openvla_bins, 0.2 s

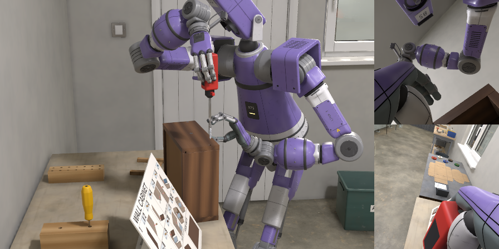R 78 -145 1531, 27 94 20, -17 25 -95, 32, tips -6 22 120, 19 65 124, 5 73 126, -15 68 122. L 84 17 1780, -97 9 -24, 2 97 25, 45, tips 15 -17 124, 21 -77 126, 4 -77 126, -12 -77 122. Base. Camera 791, -1 -96 -29

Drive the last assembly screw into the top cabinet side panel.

128 128 128 127 127 129 47 128 128 128 128 128 128 128 128 128 128 128 128 111 129 124 128 128 128 76 128 123 127 128 130 128 128 129 128 128 129 128 128 128 128
